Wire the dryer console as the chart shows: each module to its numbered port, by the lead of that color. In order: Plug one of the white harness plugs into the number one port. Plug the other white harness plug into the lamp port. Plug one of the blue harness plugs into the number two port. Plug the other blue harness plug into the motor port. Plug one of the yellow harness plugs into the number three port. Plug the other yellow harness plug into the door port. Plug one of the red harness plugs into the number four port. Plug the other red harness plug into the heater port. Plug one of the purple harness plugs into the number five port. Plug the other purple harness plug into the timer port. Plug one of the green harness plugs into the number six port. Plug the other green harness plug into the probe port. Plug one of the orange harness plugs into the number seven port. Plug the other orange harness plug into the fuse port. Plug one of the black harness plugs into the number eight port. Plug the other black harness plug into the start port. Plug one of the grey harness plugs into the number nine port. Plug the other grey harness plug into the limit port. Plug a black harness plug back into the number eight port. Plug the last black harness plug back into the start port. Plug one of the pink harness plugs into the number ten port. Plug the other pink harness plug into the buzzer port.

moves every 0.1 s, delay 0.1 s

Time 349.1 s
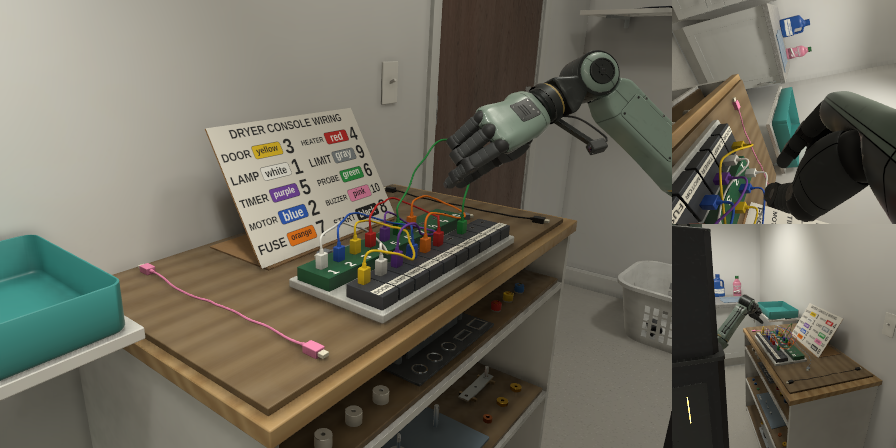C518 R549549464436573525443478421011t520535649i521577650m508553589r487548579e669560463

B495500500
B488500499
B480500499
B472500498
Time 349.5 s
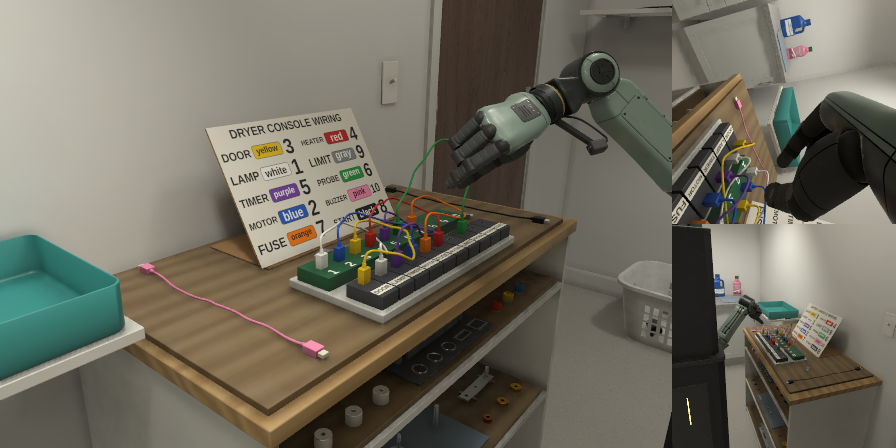C518 R550550465437573526443478421011t520535649i521577650m508553589r487548579e671560465

B464500498
B458500497
B453500497
B448500497
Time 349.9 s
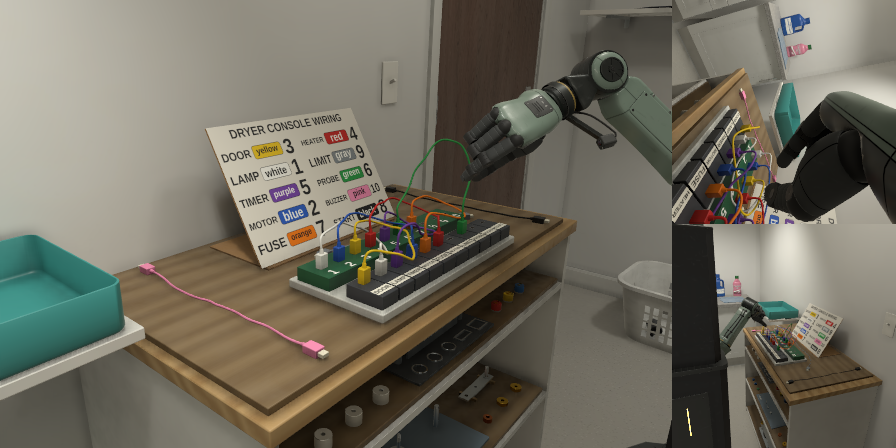C518 R560549478437573526443478421011t520535649i521577650m508553589r487548579e680560477

B444500497
B441500496
B439500496
R500500500 B438500497
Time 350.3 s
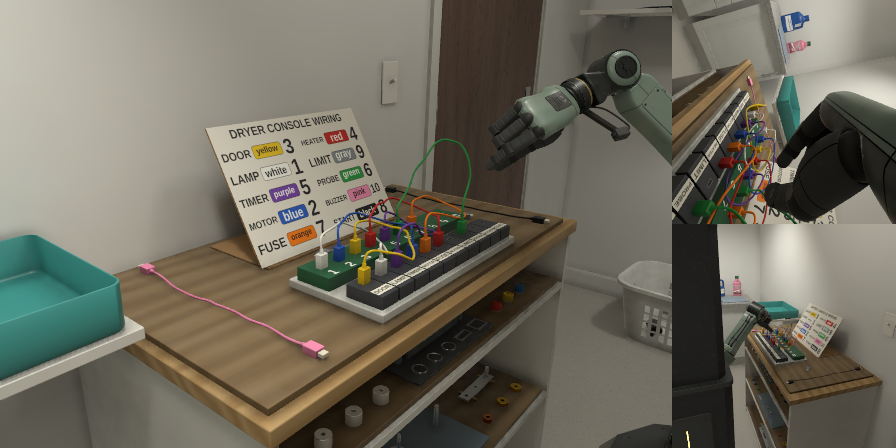C518 R576549498437573526442478422011t520535649i521577650m508553589r487548579e696560495

B438500497
B440500496
B443500496
B446500497
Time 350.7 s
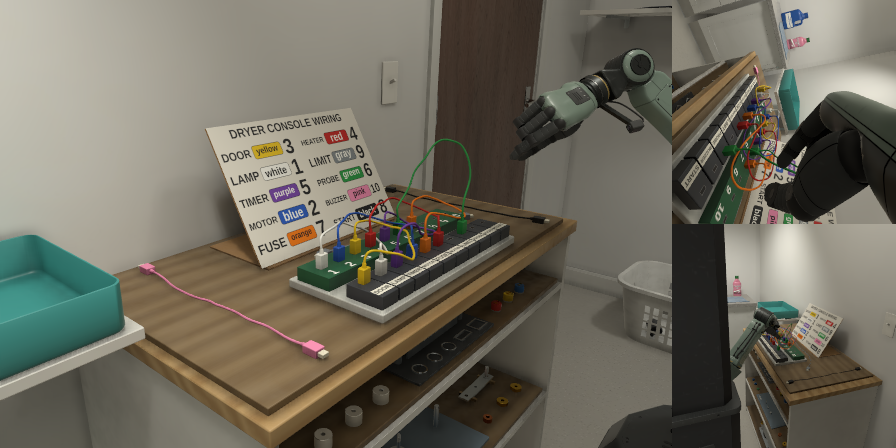C518 R593549520437573527441478422011t520535649i521577650m508553589r487548579e714560516

B451500497
B456500497
B462500498
B469500499
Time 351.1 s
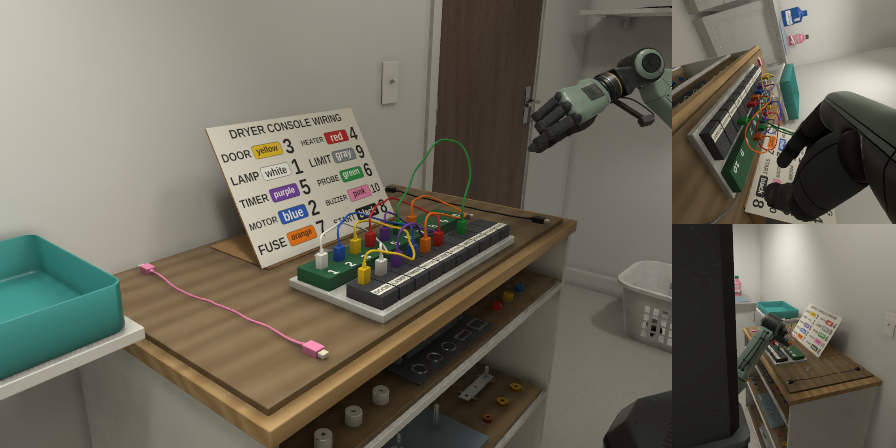C518 R608549538437573527441478423011t520535649i521577650m508553589r487548579e728560533

B477500499
B485500499
B493500500
hold
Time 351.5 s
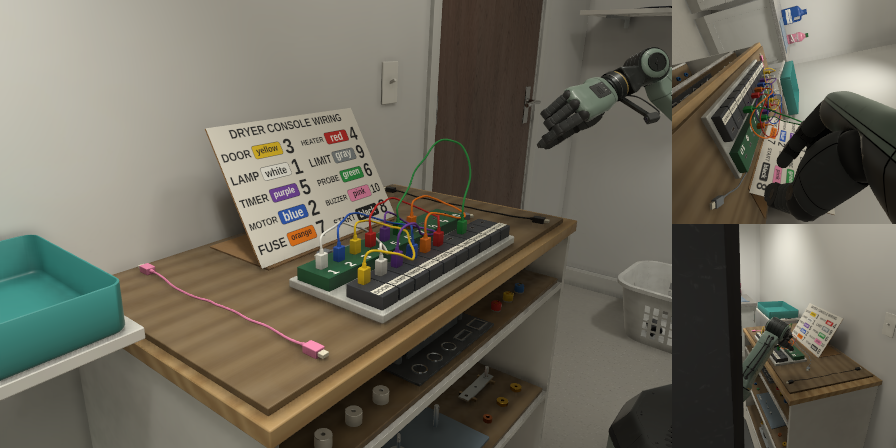C518 R615549547437573528440478423011t520535649i521577650m508553589r487548579e735560542

hold
hold
hold
R499504503499499497500
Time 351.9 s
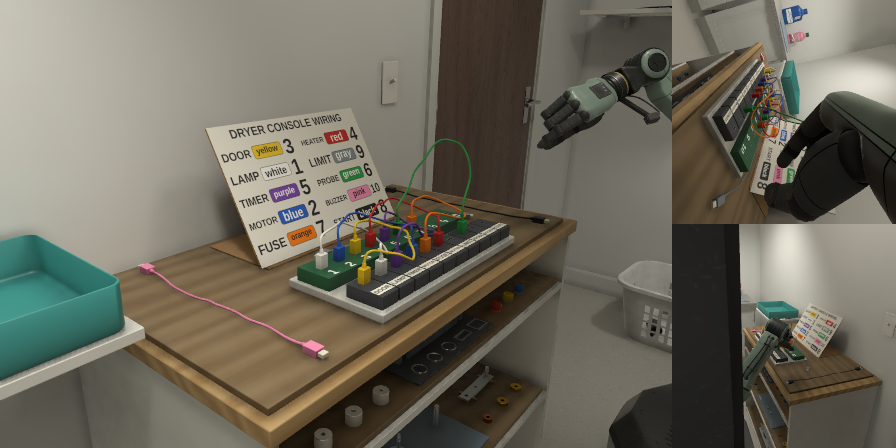C518 R615549547438573528440478423011t520535649i521577650m508553589r487548579e735560542

R497510505498499493500t500504500i500496500
R494518509496498488500i500495500
R493524513494496483500t499505500i500495500
R492528516491495479500t500504500i501495500
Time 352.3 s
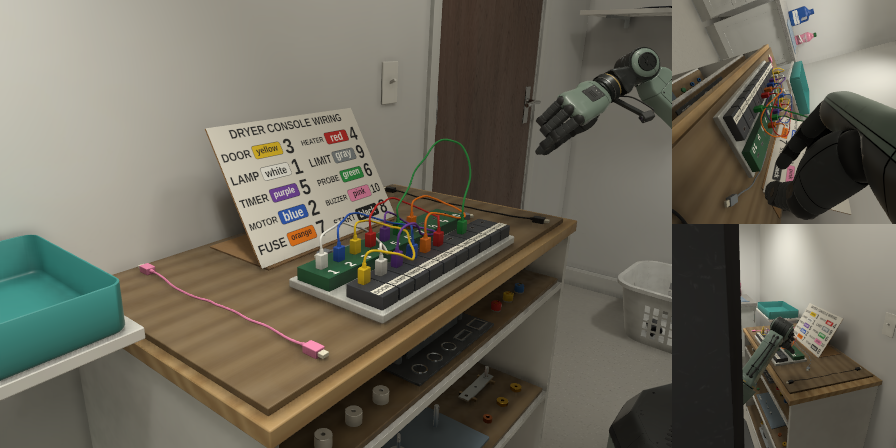C518 R614554549445580524440482422006t520538649i521574650m508553589r487548579e730559544

R491529516490495476500t500504500i501495500
R491527514491495476500t500504500
R492525513491495478500t501507498i501493498m500500499r500500499
R494525511492497480500t500501500i500499500m499500500r500500501
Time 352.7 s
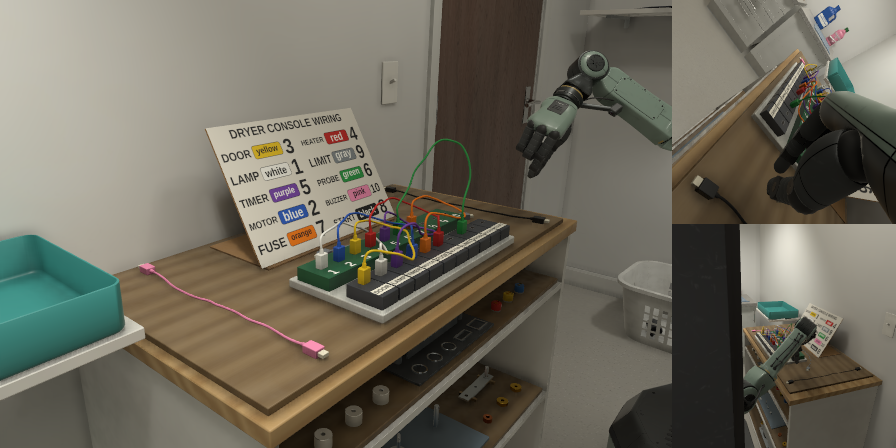C518 R612568555474596509441491419000t520543649i522568650m508553589r487548579e713552552

R495526508492498482500t500503499i500496499r500501500
R497526505494500486500t500509497i501491497m500500497r500501497
R498524502496501490500t500499501i500502501m500500501r500501500
R499518500498502494500m500500501r500499501
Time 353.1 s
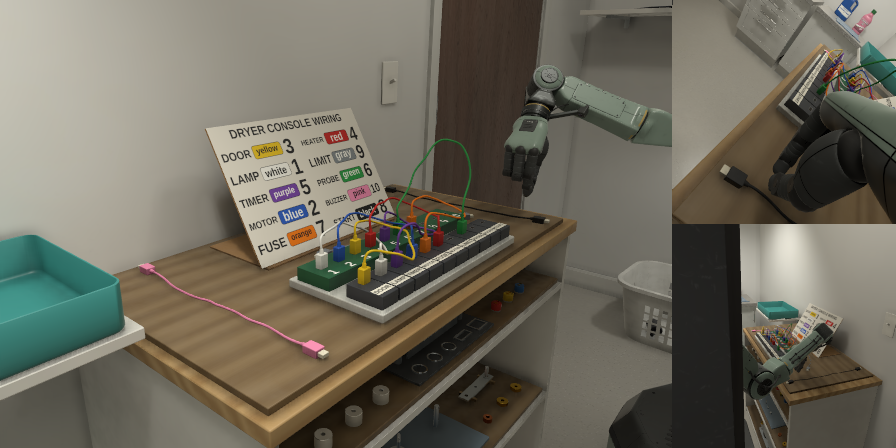C518 R611580558501600496443498418000t520547647i522563649m508553589r487549579e701544558

R499512500499502497500r500499502
R500505500500501499500t500499500
hold
R500500500
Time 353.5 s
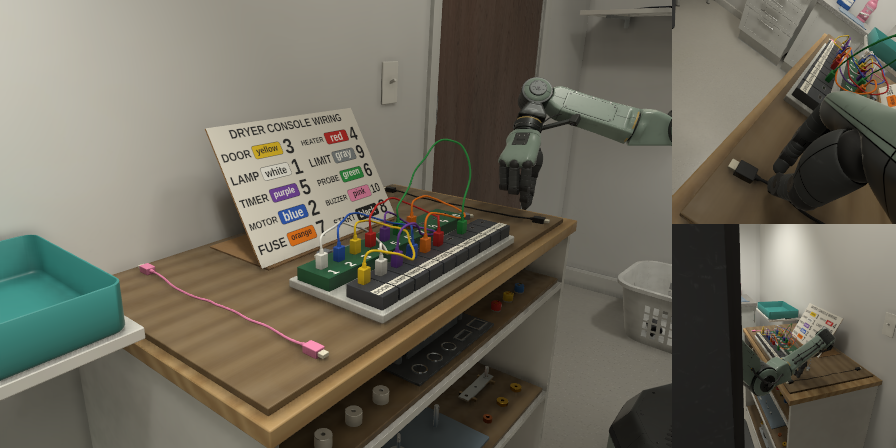C518 R611585558508599494441500419000t520545649i522567651m508553590r487548580e699543559

hold
hold
R500503500500499500500
R500508500
R501513498500498500500
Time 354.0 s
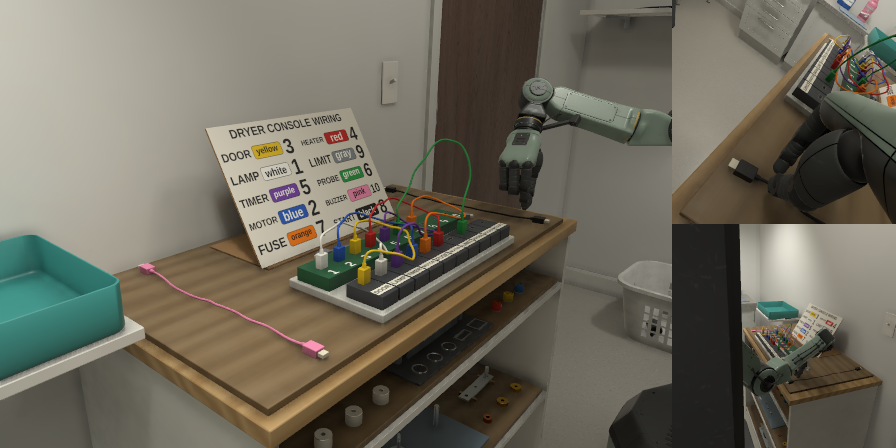C518 R611586558508600494442500419000t520545649i522567651m508553590r487548580e699543559

R503516497
R508511494
R513505491
R516501489500502500500
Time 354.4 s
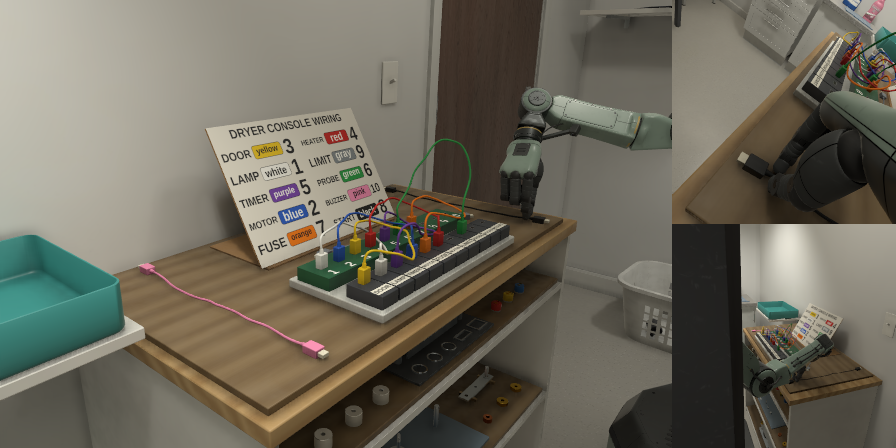C518 R612592557508599494443500418000t520545649i522567651m508553590r487548580e701544558

R518500488500504500500
R519500488500505500500
R519501488500506500500
R517502488500505499500
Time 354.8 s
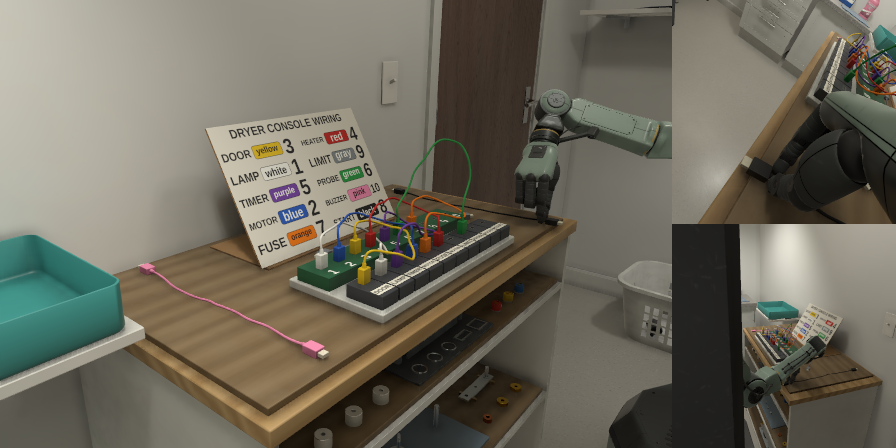C518 R620592552507600494439500421000t520545649i522567651m508553590r487548580e710550554

R516502488500503499500
R513503490
R510505491499501500500
R507504493
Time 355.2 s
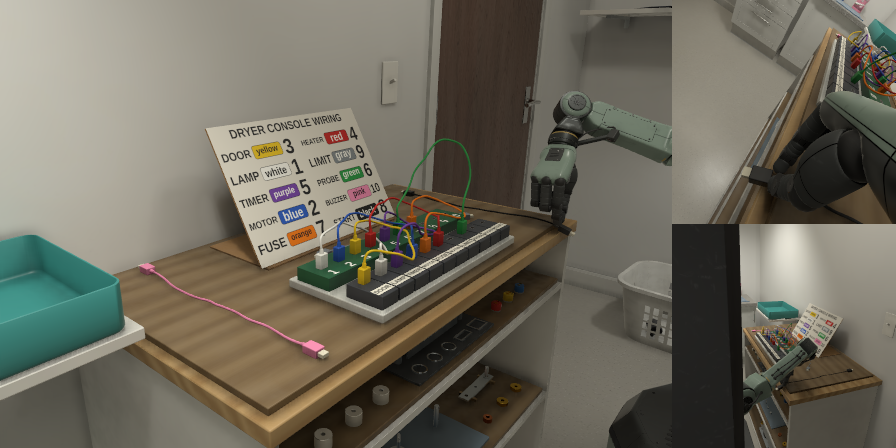C518 R627593547507600494435500424000t520545649i522567651m508553590r487548580e718554550

R506503495
hold
hold
hold
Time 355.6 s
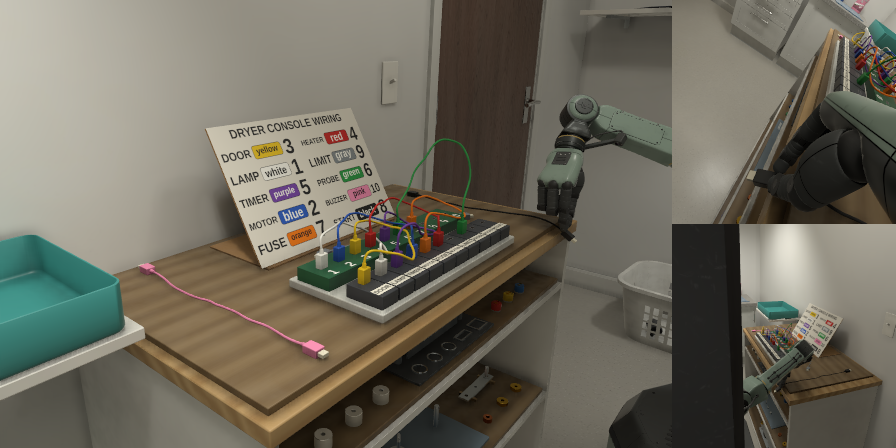C518 R629594545507600493434500425000t520545649i522567651m508553590r487548580e721556549

hold
Rt500497500i499503499
R500499500t500493500i499507499
R500498500t500491500i499510500
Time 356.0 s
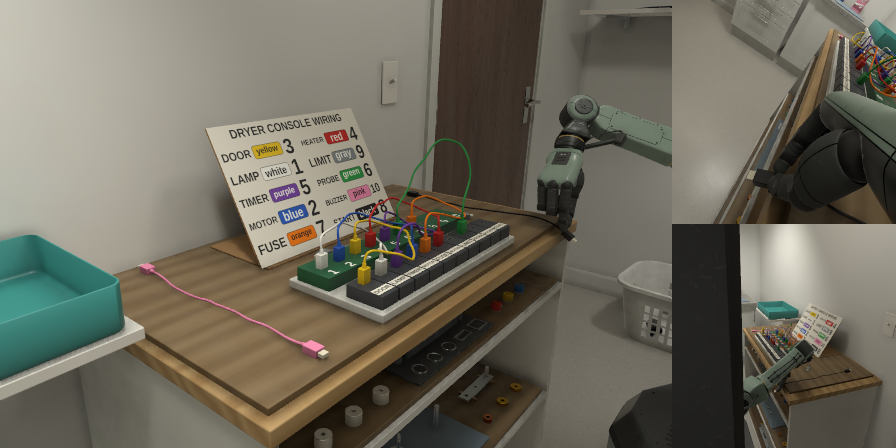C518 R629594545507599493434500425000t520544649i522568650m508553590r487548580e721556549

R500498500t500490500i499511500
R500498500t500493500
R500498500500500499500i499504500
R501500500497499497500
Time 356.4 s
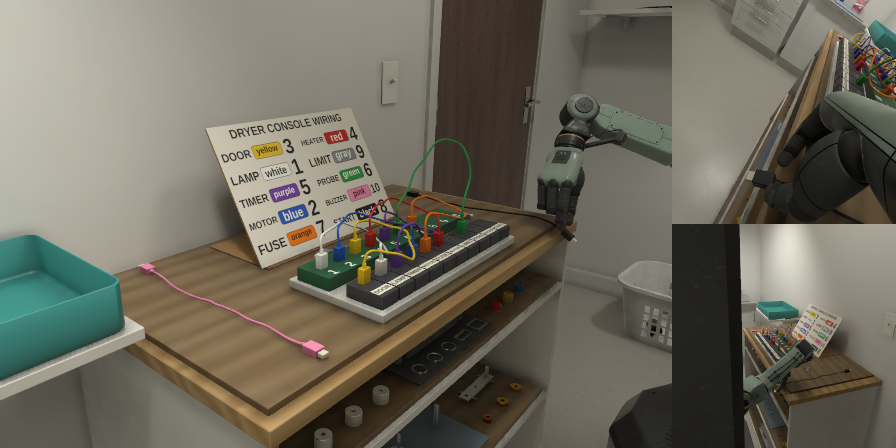C518 R629593545507599493434500425014t520533649i521579650m508553590r487548580e721556549

R502503500492499494500
R502503500488499491500
R502502501487498489500
R501504501491499492500
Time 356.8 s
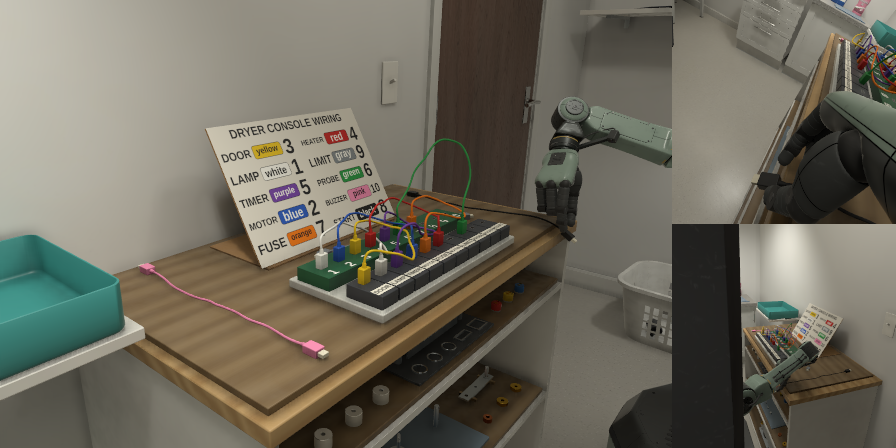C518 R630594544516597483435497424016t520532649i520581650m508553590r487548580e717554551

R500508500495500496500
R500510500498500498500
R498508502
R497505503
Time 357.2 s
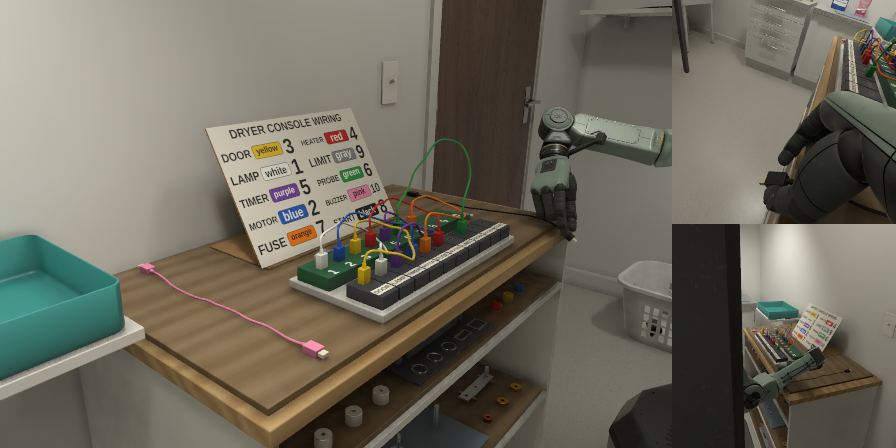C518 R631597544525593474436495423016t520532649i520581650m508553590r487548580e712551554

R497502502
hold
R500500500
hold
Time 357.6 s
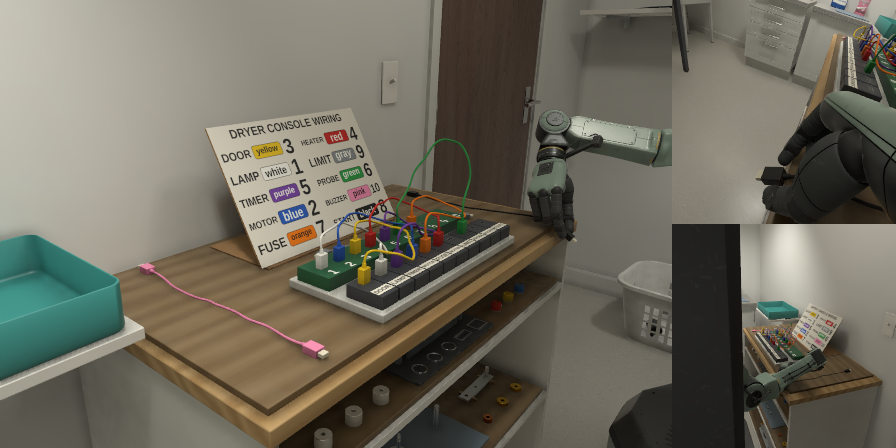C518 R630598545525593474436496424016t521532649i520581650m508553590r487548580e711551555

Rt498499500
Rt499502500i500499500
Rt499505500i500495500
hold
Rt499505500i501495500
Rt499504500i501495500
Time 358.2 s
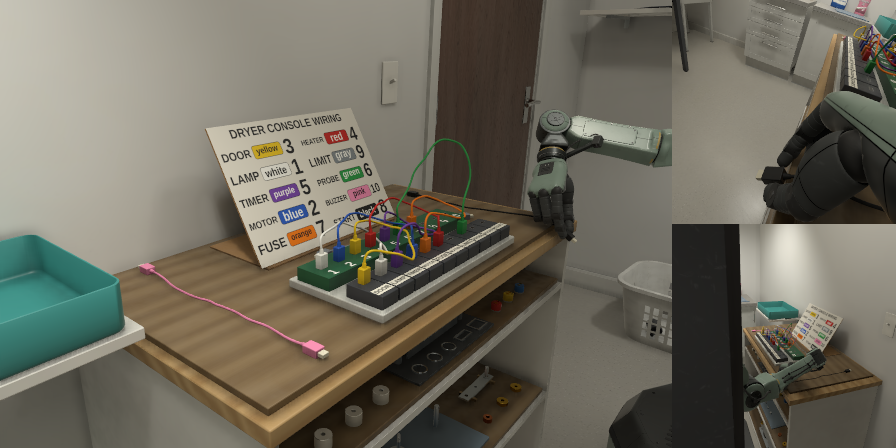C518 R630598545524593474436496424010t521535649i521577650m508553590r487548580e711551555

Rt499504500i501495500
Rt499504500i500495500
Rt499504499i500496499
Rt500513496i502487496m500500497r500501497
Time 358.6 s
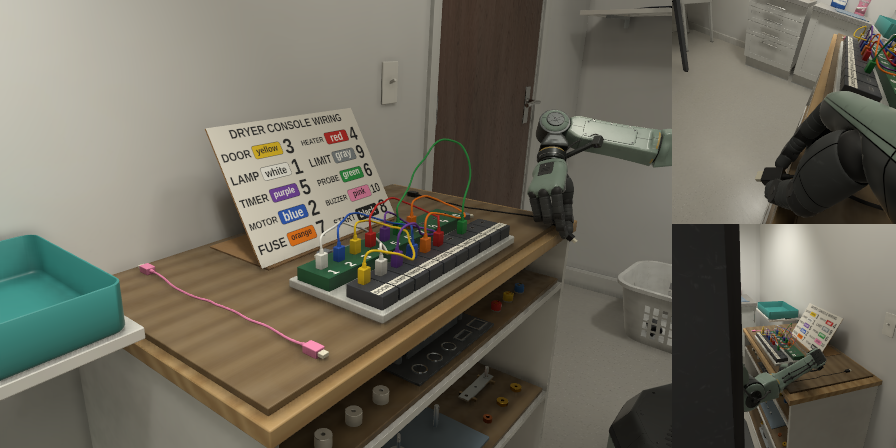C518 R630598545524593474436496424005t520538649i521573651m508553590r487548580e711551555

Rt501516494i503485494m500500496r500500496
Ri502486495
Rt500516495i502485495m500500496r500500497
Rm500500496r500500497
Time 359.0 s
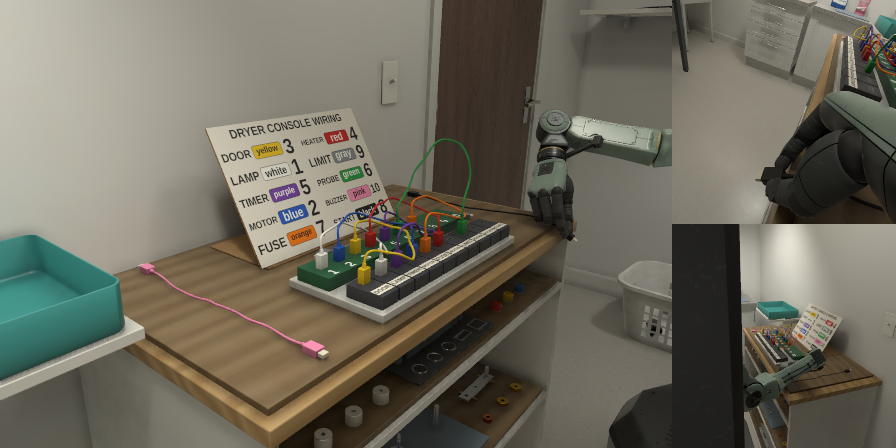C518 R630598545524593474436496424003t521540648i522571650m508553586r487548576e711551555

Rr500500497
Rm500500496r500501497
R499499500r500501497
R500495500501499502500m500500496r500501497
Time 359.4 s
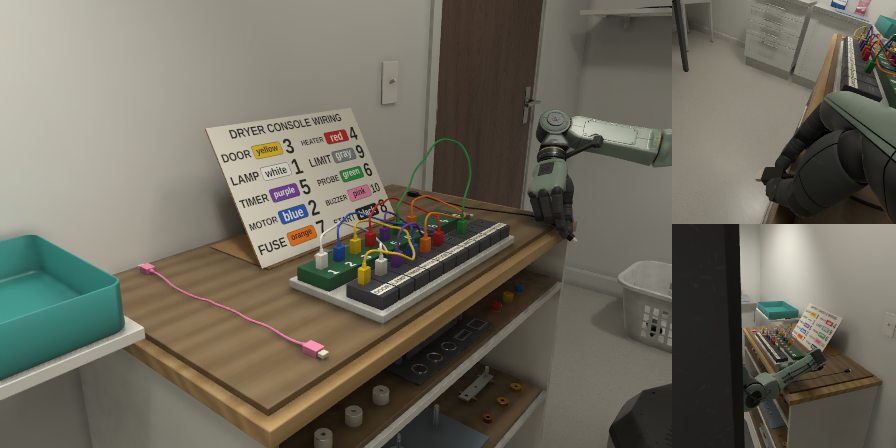C518 R630598545524593474436496424003t520540648i521572650m508553582r487549572e711551555

R501490500501499503500
R503483498501499505500t501519494i503481493m500500497r500501497
R505477496501499508500t502517495i503482494m500501497
R508470493501502510500r500501498
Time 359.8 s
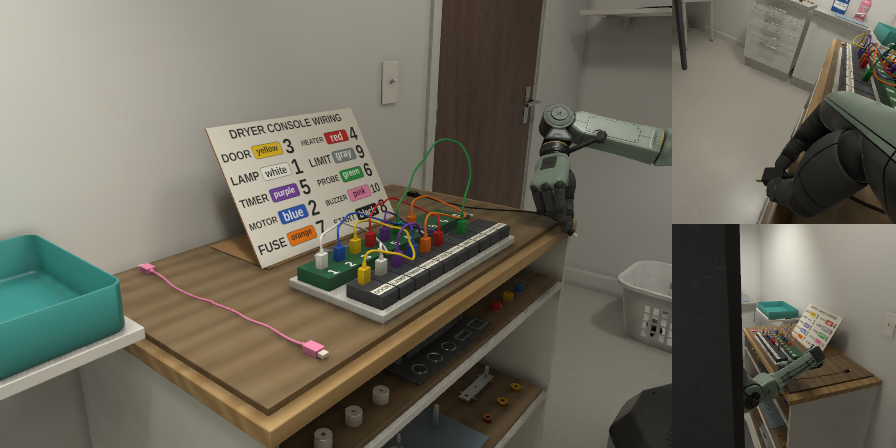C518 R630594545520595476437494423003t520540648i521572650m508553578r487550569e713552554

R511464492500506512500t503520493i504479492r500501499
R511459491497511513500t503524492i504476491
R511455491494515513500t504529489i505472488
R510450492491519513500t504532487i505469486
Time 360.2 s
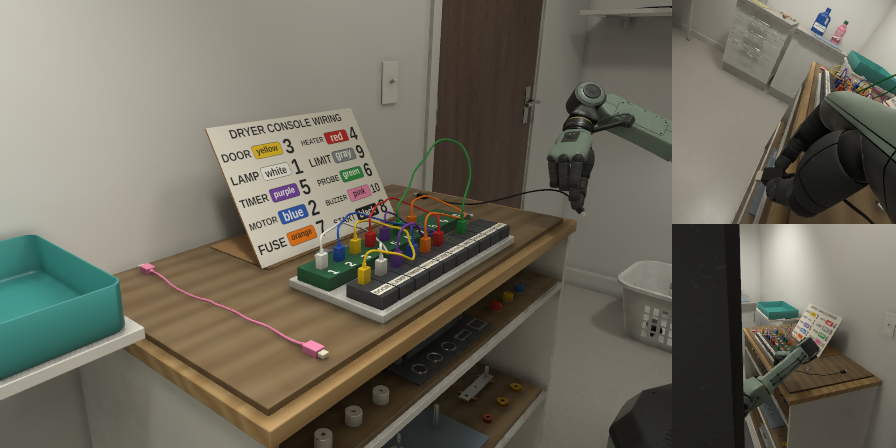C518 R633578541500597475432482429003t520540648i522571650m508554575r486551567e725557550

R510445492487521513500t504533486i506468485
R510442491483520512500
R510440491481519512500
R509440491479517511500
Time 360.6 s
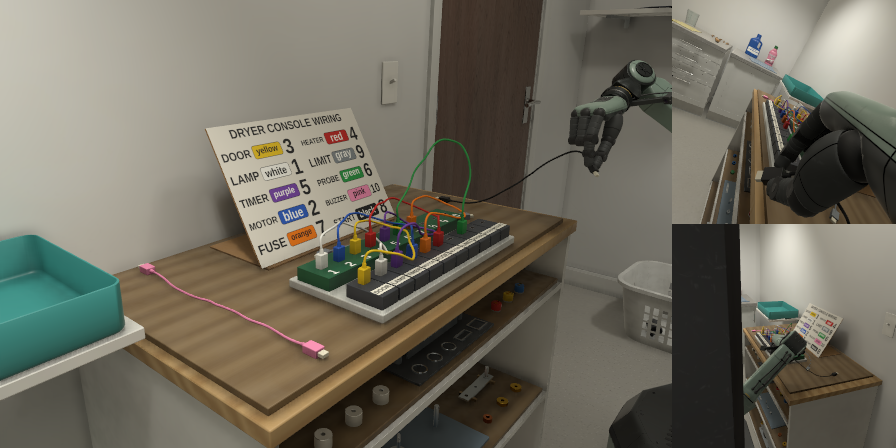C518 R636554537473588462421457457002t520541648i522571650m508554575r486551567e740561544

R509439492476514511500
R508439492474511510500
R508440492474509509500
R508441492473506509500
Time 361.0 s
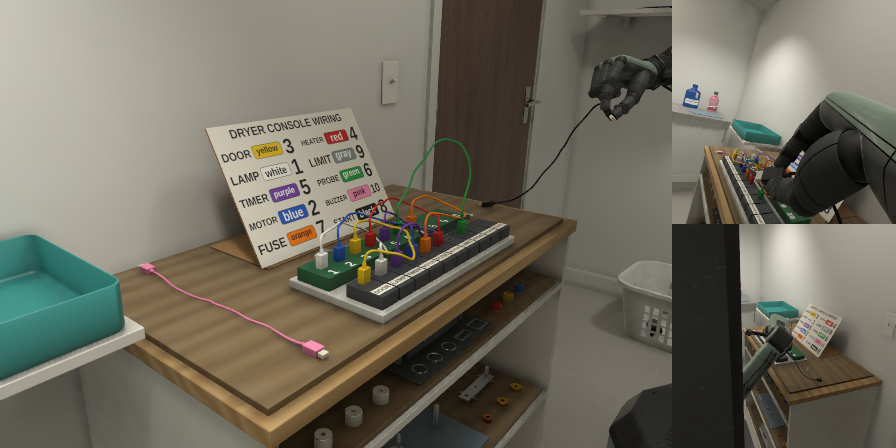C518 R640526533450566444423436493002t520541648i522571650m508554575r486551567e750562540

R507441491472504509500
R506443491472501509500
R506448490474497509500
R506464488483494508500
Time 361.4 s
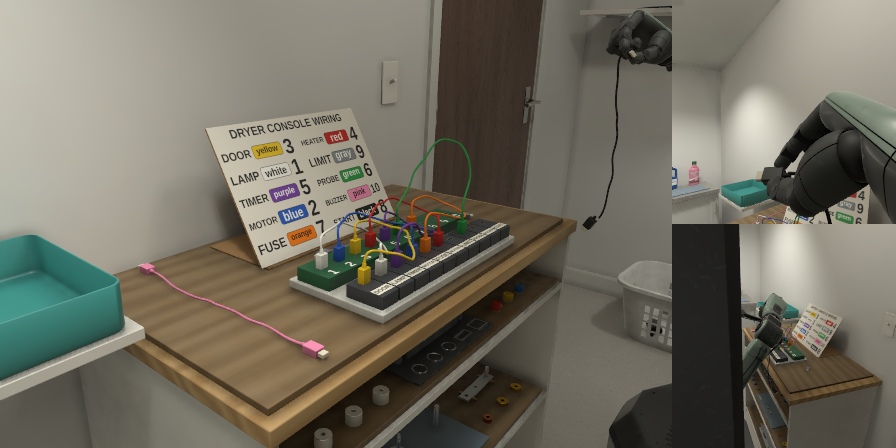C518 R643499528440533427432431524002t520541648i522571650m508554575r486551567e753562538

R506481486494493508500
R507504482506493508500t505532487
R507523479517492508500t505526490i504473488
R507531479520491509500
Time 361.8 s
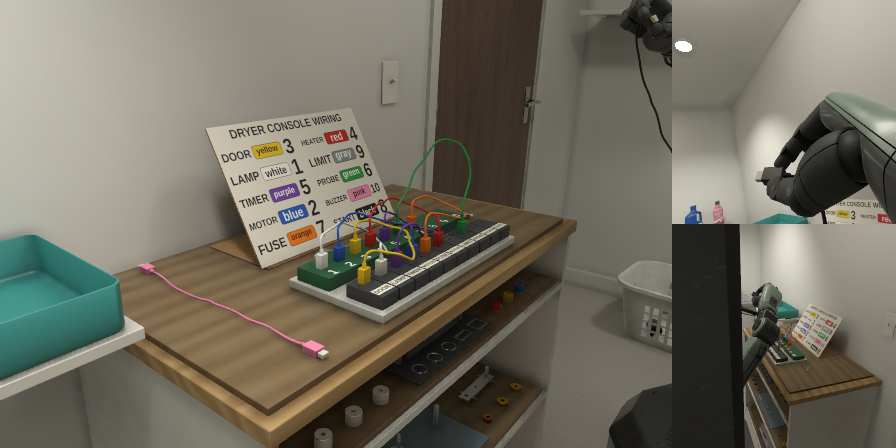C518 R646490521444519419438426525002t520541648i522571650m508554575r486551567e753562538

R506530482519491509500t505529489i505470487
R504524487514493507500t505533487i505467485
R503516492509495505500i506468485
R502508496t504533486
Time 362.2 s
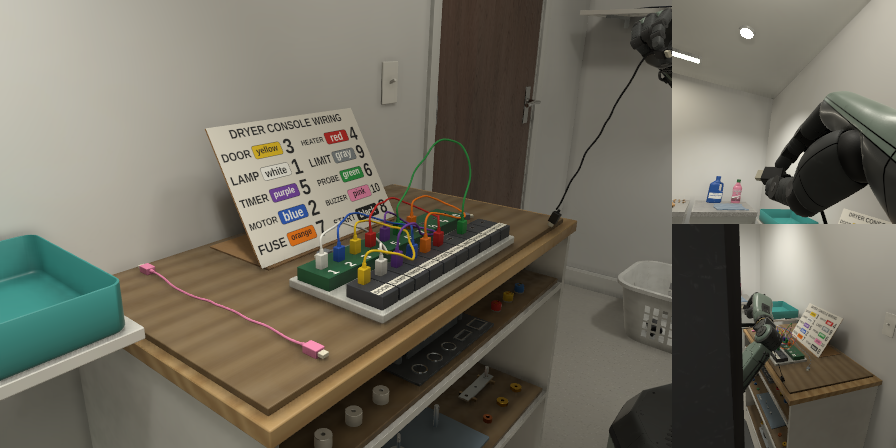C518 R649503513450534420447415497003t521541649i521571650m508554575r486551567e754562538

R500503499502499500500t504530487i506470486
Rt502523491i504476490m500500499r500501499
Rt502516495i503484494
Rt501515496i502485495
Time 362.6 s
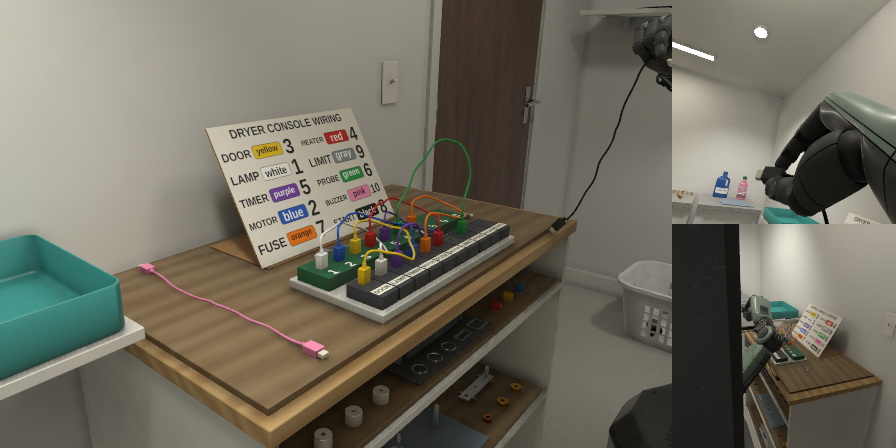C518 R649505512451537421449414492003t521541648i521571650m508554575r486552567e754562538

B501500499
Rt501516495m500500501r500500501 B508500500
R500500499 B521500502
B534500503
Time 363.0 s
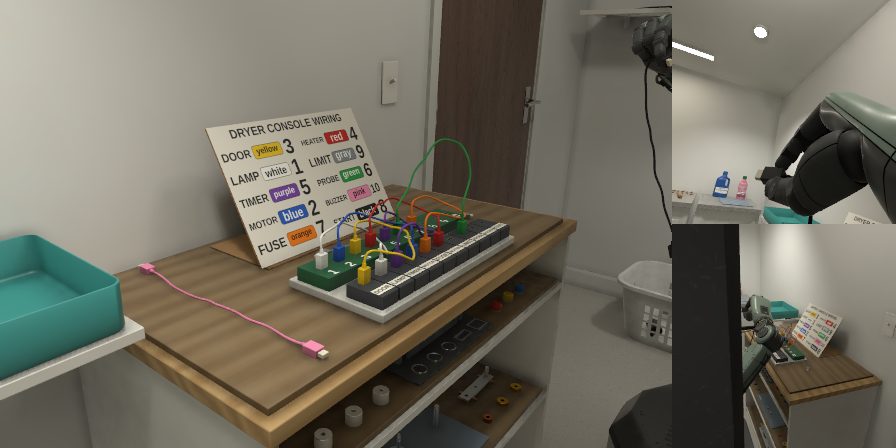C518 R649505512451536421449414492004t521540649i521571650m508554575r486552566e753562537

B543500504
B549500505
B550500506
B547500505
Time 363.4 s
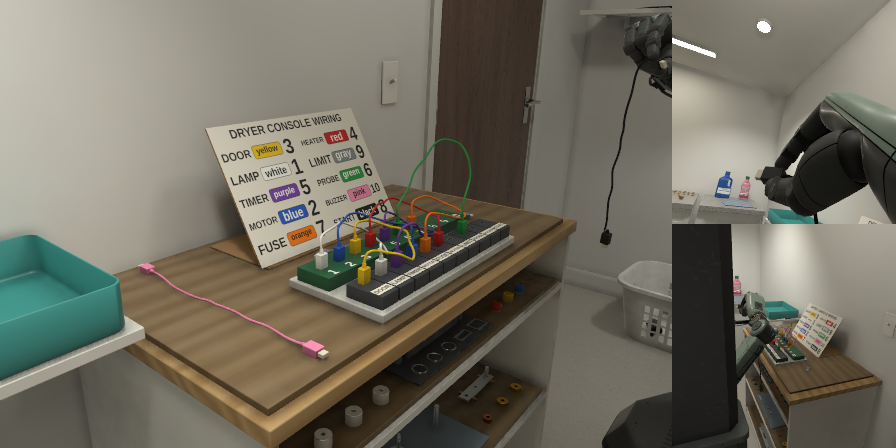C518 R637505496452537420449415491004t521540649i521571650m508554575r486552567e741562523

B540500504
B531500503
B518500502
hold
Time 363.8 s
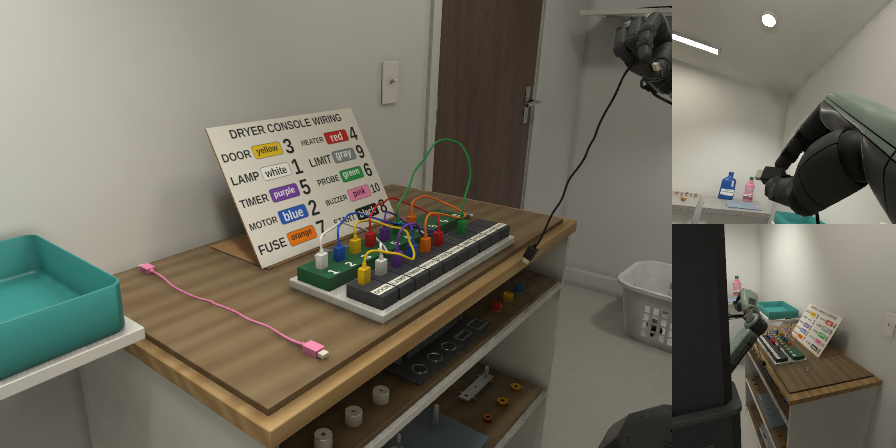C518 R625505481453537420449415490004t521540649i521572650m508554575r486552567e730562509

hold
hold
hold
hold
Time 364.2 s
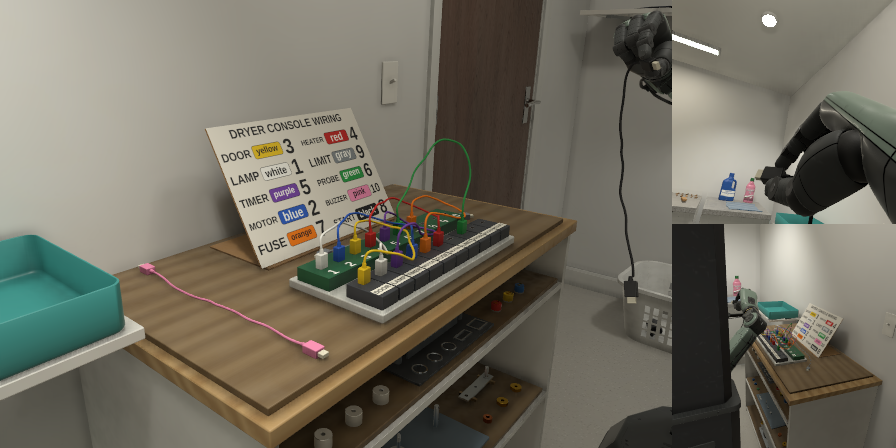C518 R625505481453536419449414491004t521540649i521572650m508554575r486552567e729562508

hold
hold
hold
hold
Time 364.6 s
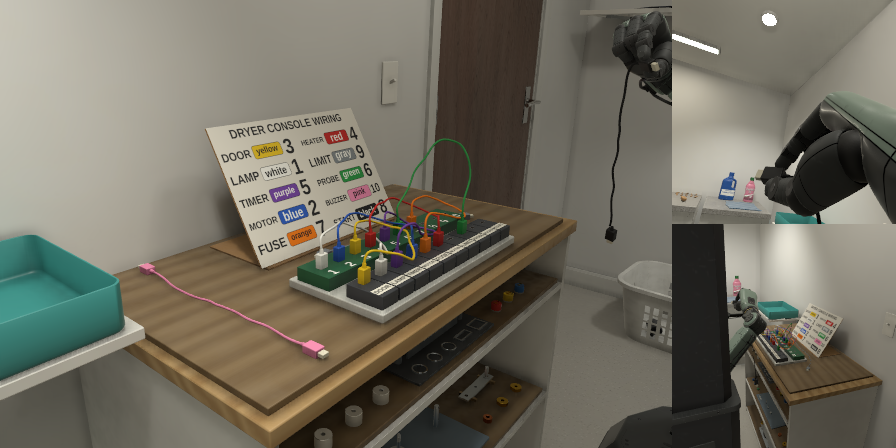C518 R625505480453537420449414491004t521540649i521572650m508554575r486552567e729562508

hold
hold
R496503501500502497500
R491506502501504493500
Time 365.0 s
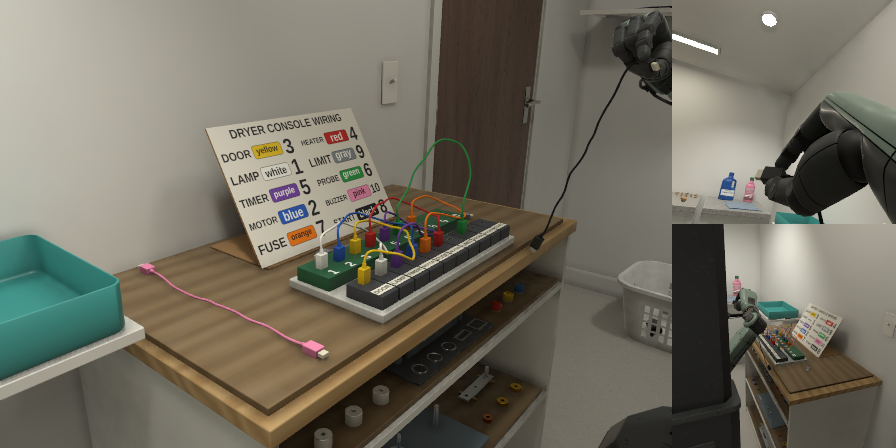C518 R625505480453537420449414491004t521540649i521572650m508554575r486552567e729562508

R484511503501508488500t500517495i503483494
R477516503501512484500
R474518504500514483500t500517494
R473519505499516483500t501521493i503479492r500499500
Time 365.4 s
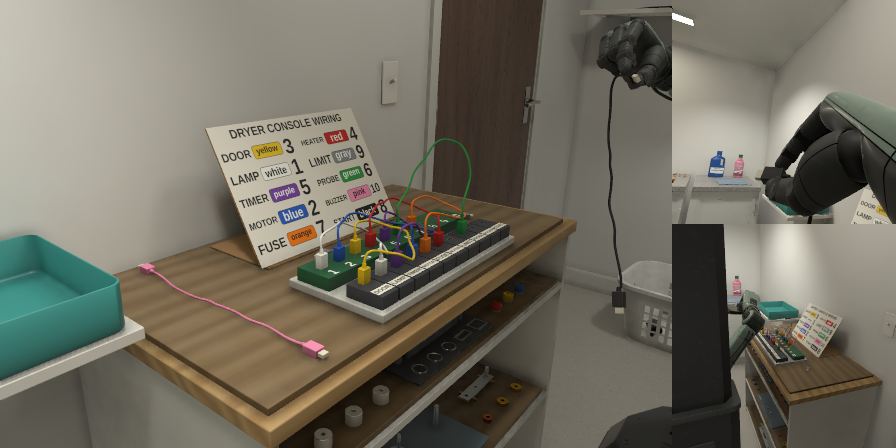C518 R618510482452546425434425496004t521540649i521571650m508554575r486552567e728562509

R472520506498517484500t502524491i504476490
R470521506497518485500t502527490i505473489
R468522508499518487500t503531487i506469486
R463523512504517491500t503533486i506467485
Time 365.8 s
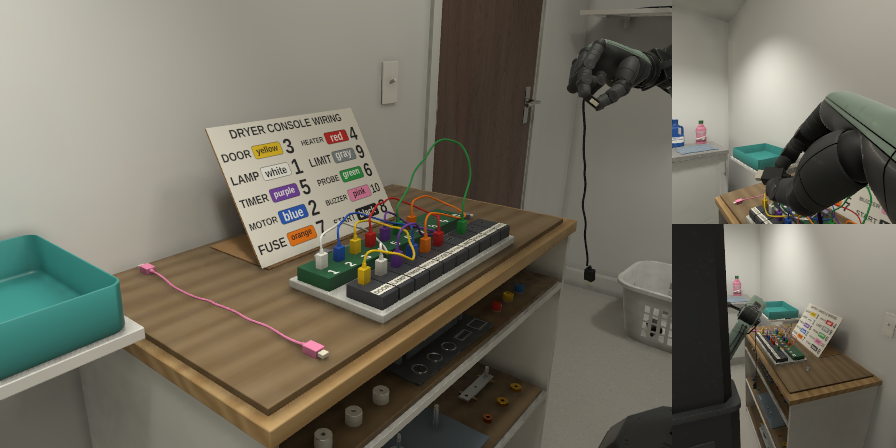C518 R605520484448556436419444517003t520541649i521571650m508554575r486552567e724562509

R459523516510514495500
R454522522517508498500
R451521527523503499500
R449521530526500499500
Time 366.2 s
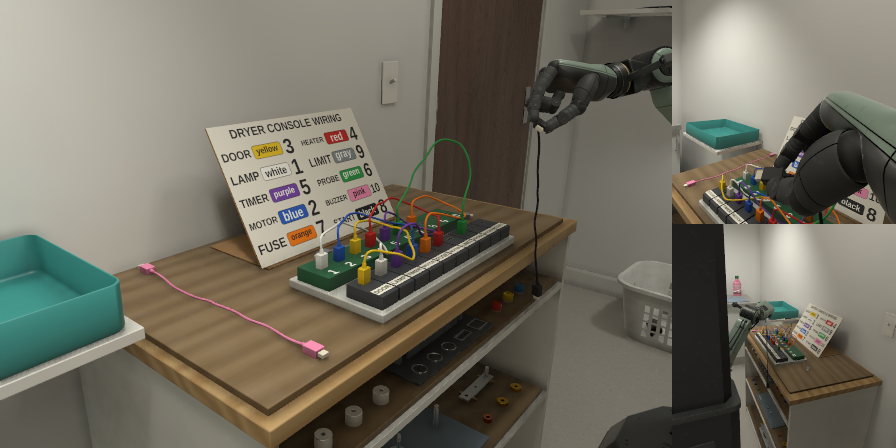C518 R587530492443568455418448525002t520541648i523571650m508554575r486551567e713561509

R449521530528497499500
R451520529528495499500
R456521526528493498500
R465522520529491497500
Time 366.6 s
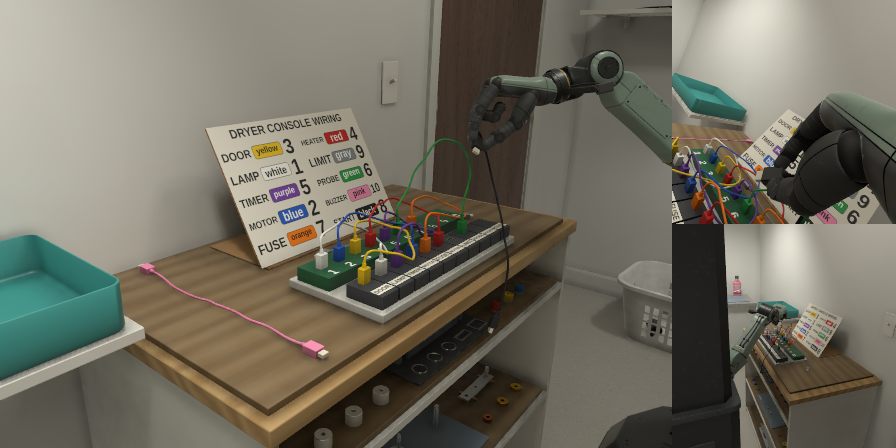C518 R565540506445582482417444499002t519541648i523571650m508554575r486551567e694555512

R474523515529490498500t505532486
R483524509529488499500
R489524506529486498500
R491525504528485498500
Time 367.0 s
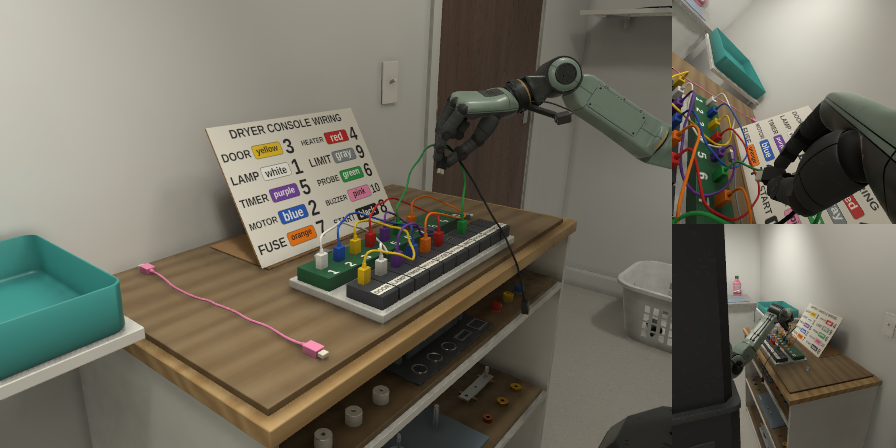C518 R553551514449585511418455464002t520542648i523571650m508554575r486551567e683551514

R491526504526485498500
R492527504522487497500
R493526504517489496500t506531487i505467484
R494525504511492495500t504533486i505466484
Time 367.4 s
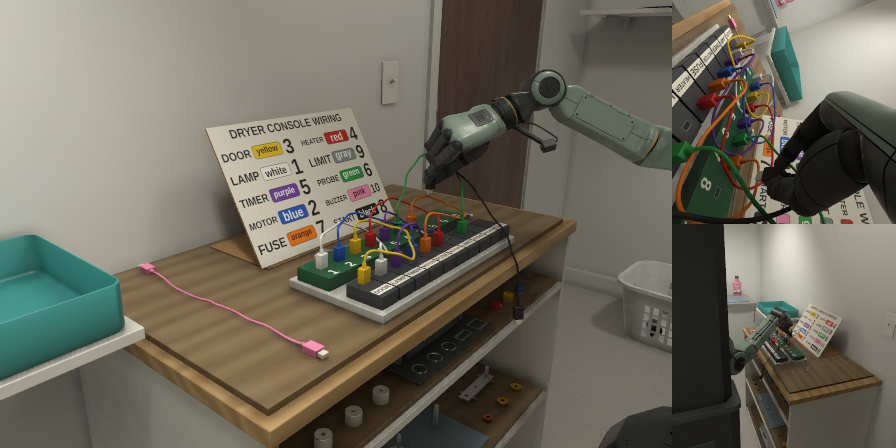C518 R549562517447579532428479434002t520542648i523572650m508554575r486551567e679549514

R495523503506496495500
R496519502502498496500
R498514501500499497500
R499508501500500498500t504529488i505469487
